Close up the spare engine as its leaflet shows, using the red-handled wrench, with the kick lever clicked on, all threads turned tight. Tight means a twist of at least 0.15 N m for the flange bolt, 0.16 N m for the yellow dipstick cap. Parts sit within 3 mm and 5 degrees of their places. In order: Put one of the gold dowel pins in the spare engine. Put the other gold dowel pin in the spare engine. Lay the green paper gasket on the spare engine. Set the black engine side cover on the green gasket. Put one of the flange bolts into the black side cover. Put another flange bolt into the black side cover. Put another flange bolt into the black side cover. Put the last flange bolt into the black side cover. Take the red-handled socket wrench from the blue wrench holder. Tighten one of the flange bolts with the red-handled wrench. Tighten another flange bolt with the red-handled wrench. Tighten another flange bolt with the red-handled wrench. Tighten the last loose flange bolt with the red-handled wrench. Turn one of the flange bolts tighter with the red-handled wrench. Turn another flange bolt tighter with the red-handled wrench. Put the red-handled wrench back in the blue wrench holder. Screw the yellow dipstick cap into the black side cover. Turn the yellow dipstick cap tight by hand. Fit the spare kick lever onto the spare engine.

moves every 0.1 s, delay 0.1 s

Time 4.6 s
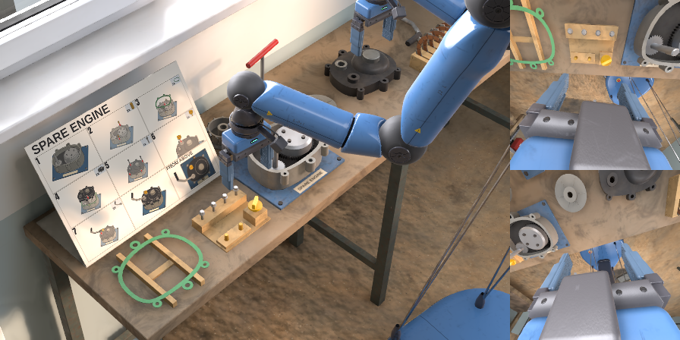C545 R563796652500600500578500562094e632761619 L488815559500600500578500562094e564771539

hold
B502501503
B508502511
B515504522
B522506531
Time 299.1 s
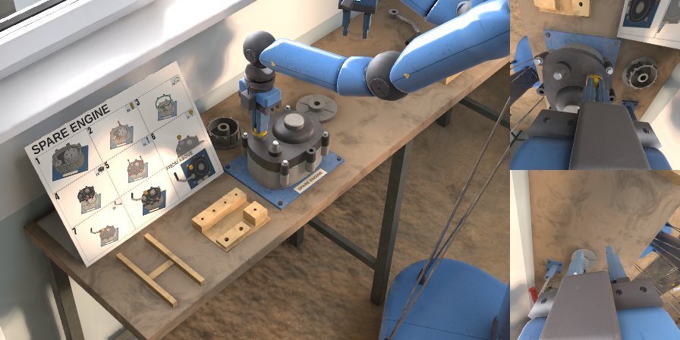C545 R557814690500600500597500475040e621773645 L495826610500600500441500581007e560752565

L501500501500556500500
L501500501500555500500
L501500501500555500500
L501500501500555500500
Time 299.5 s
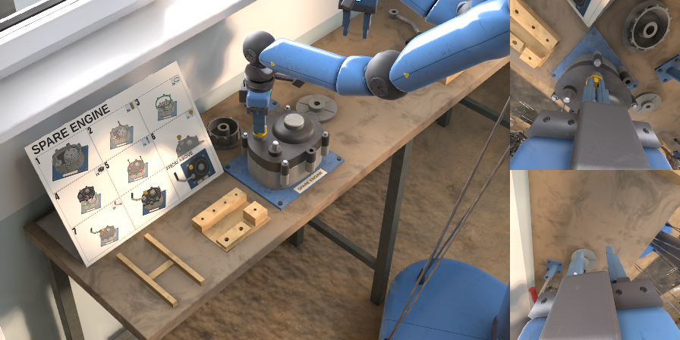C545 R557814690500600500597500475040e621773645 L495827610500600500522500598007e559752565

L501500501500555500500
L501500501500555500500
L501500501500556500500
L501500501500556500500
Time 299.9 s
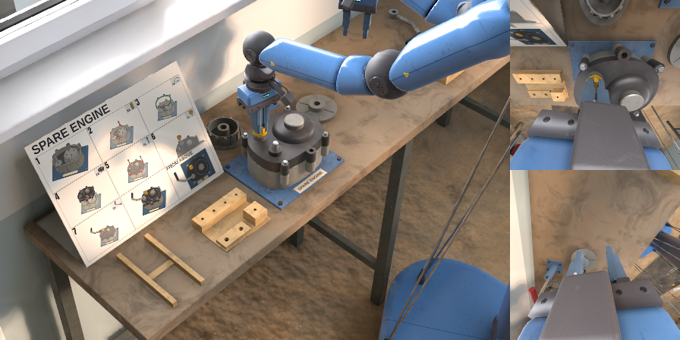C545 R557814690500600500597500475040e621773645 L495827610500600500587500549007e559751565

L501500501500555500500
L501500500500555500500
L502500500500555500500
L502500500500555500500
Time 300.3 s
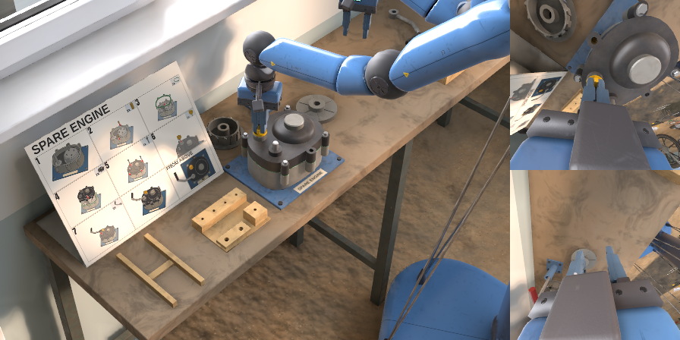C545 R557814690500600500597500475040e621773645 L495827610500600500594500467007e559751565

L502500500500555500500
L501500500500555500500
L501500500500555500500
L501500500500555500500
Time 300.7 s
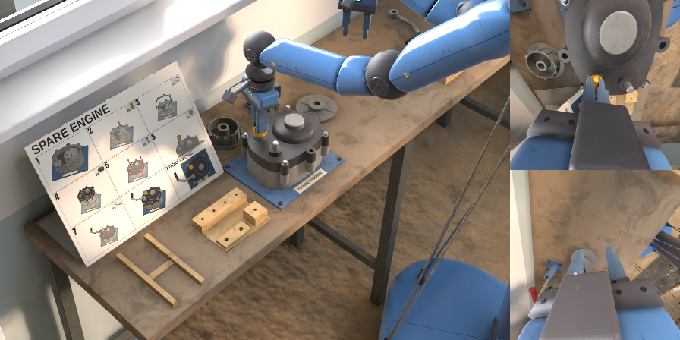C545 R557814690500600500597500475040e621773645 L495827610500600500538500407007e559752565

L501500500500555500500
L501500500500551500500
L501500500500531500500
L501500500500510500500
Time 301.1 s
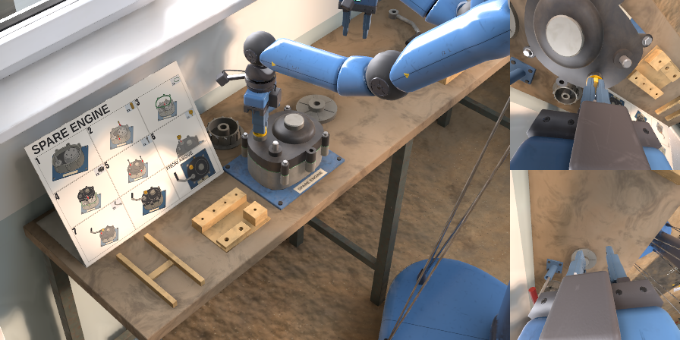C545 R557814690500600500597500475040e621773645 L495827610500600500463500407007e559752565

hold
L501500500500500500500
L501500500500500500531
hold
hold
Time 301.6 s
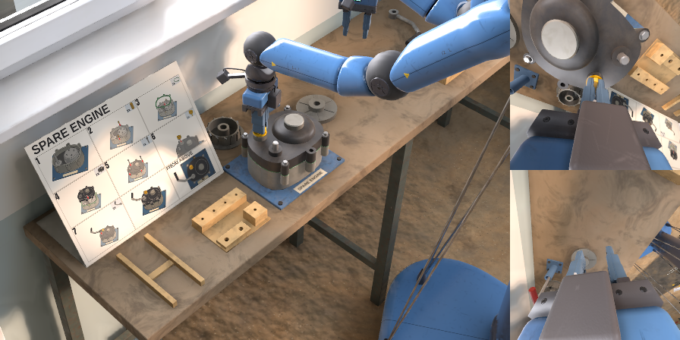C545 R557814690500600500597500475040e621773645 L495827610500600500459500409009e559752565

hold
hold
L500500500
L500500500500496500500
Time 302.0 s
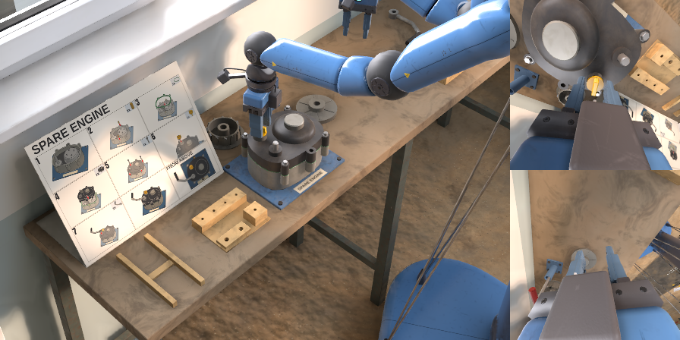C545 R558814690500600500597500475040e621773645 L496827610500600500459500409038e560752565

L500499500500476500500
L500499500500456500500
L500500501500447500500
L500500501500445500500
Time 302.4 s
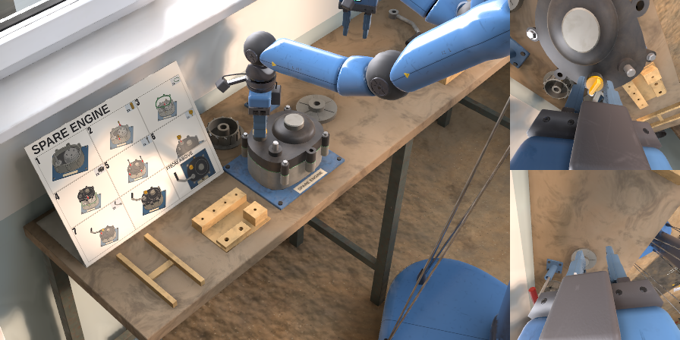C545 R557814690500600500597500475040e621773645 L496827610500600500504500400038e559752565

L500499500500446500500
L500499500500446500500
L500500500500445500500
L500500500500445500500
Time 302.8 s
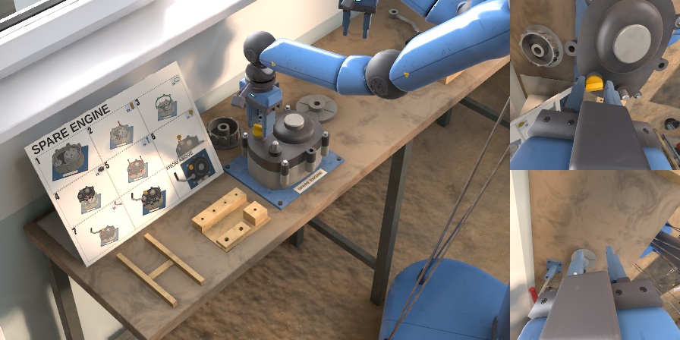C545 R557814690500600500597500475040e621773645 L495827610500600500577500436038e559751565

L500499500500445500500
L500499500500446500500
L500500500500446500500
L499500500500445500500
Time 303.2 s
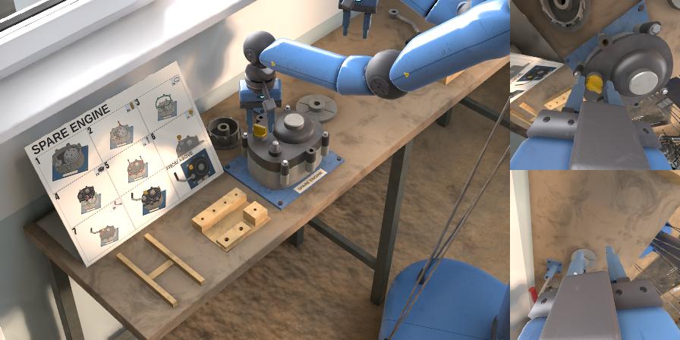C545 R557814690500600500597500475040e621773645 L495827610500600500599500515038e559751565

L499500500500445500500
L500499500500445500500
L500499499500445500500
L500500499500446500500
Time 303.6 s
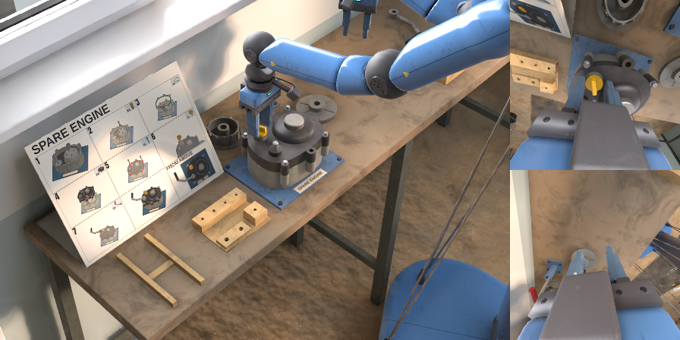C545 R557814690500600500597500475040e621773645 L495827610500600500554500584038e559751565

L500500499500446500500
L500499500500445500500
L500500500500445500500
L501500500500446500500
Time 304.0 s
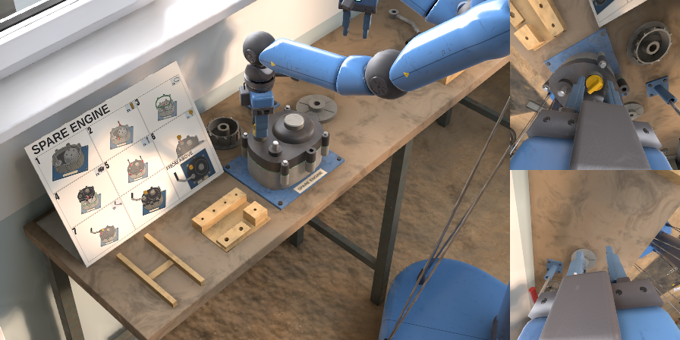C545 R557814690500600500597500475040e621773645 L495827610500600500473500596038e559751565

L501499499500446500500
L501499499500445500500
L500500499500445500500
L500500500500445500500
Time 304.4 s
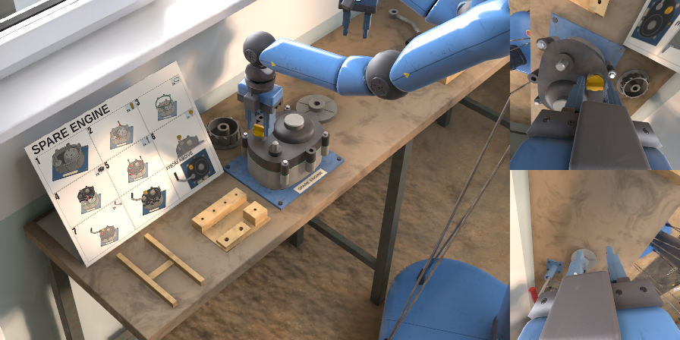C545 R557814690500600500597500475040e621773645 L495827610500600500410500544038e559752565

L501500500500446500500
L501500500500446500500
L501500500500445500500
L501500500500449501462
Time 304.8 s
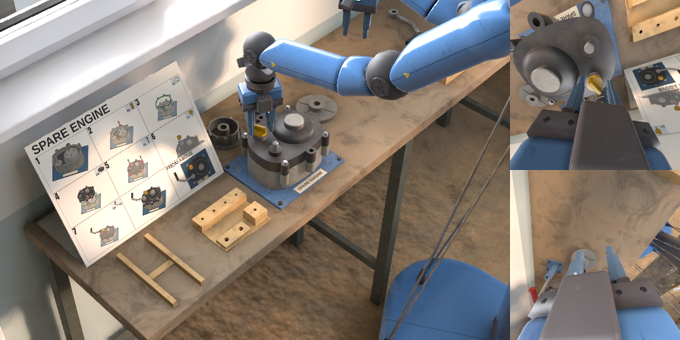C545 R557814690500600500597500475040e621773645 L495827610500600500407500463038e559752565

L501500500500469500500
L500499500500490500500
hold
L501500500500500500500
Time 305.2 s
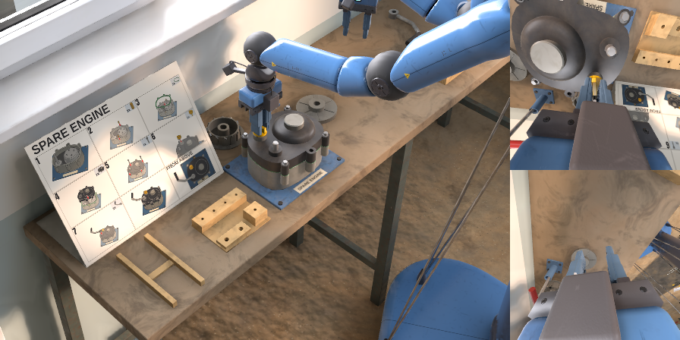C545 R557814690500600500597500475040e621773645 L495827610500600500428500430008e560752565

hold
hold
hold
L501500500500523500500
L500501500500547500500
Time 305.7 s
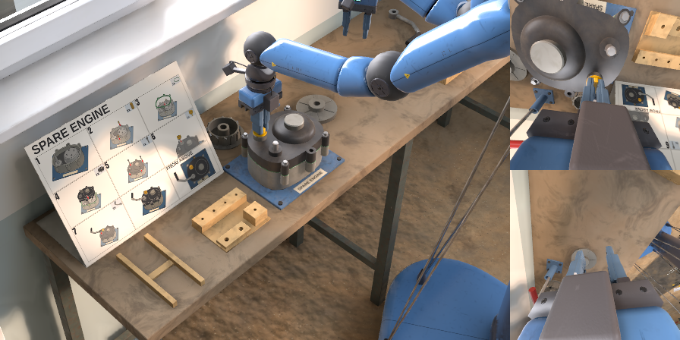C545 R557814690500600500597500475040e621773645 L495827610500600500425500434007e560752565

L500501500500555500500
L500501500500555500500
L500501500500555500500
L501501501500555500500
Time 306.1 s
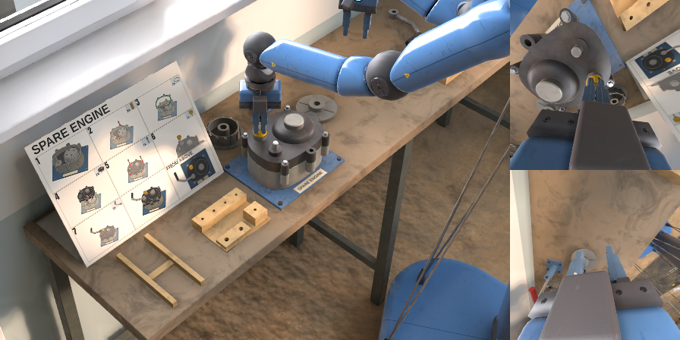C545 R557814690500600500597500475040e621773645 L495827609500600500401500511007e559752565

L501501501500555500500
L501501501500555500500
L501501501500555500500
L501501501500555500500
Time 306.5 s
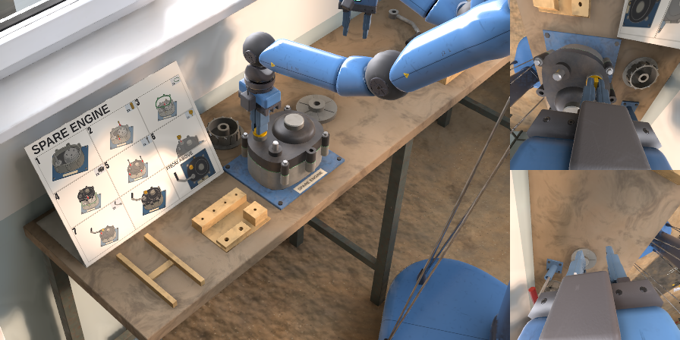C545 R557814690500600500597500475040e621773645 L495827610500600500442500581007e559751565

L501501501500555500500
L501501501500555500500
L501501501500555500500
L501501501500555500500
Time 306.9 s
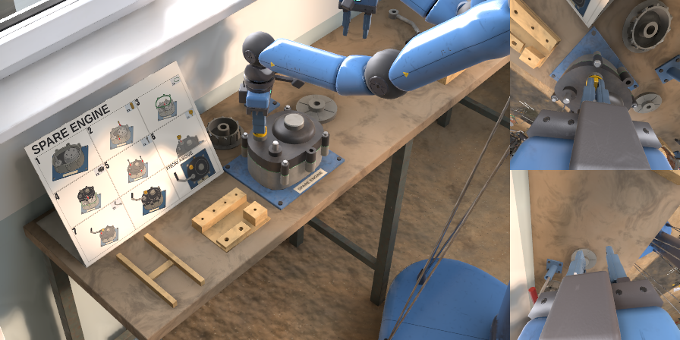C545 R557814690500600500597500475040e621773645 L495827610500600500522500598007e559751565

L501501501500555500500
L501501501500555500500
L502501500500555500500
L502501500500555500500
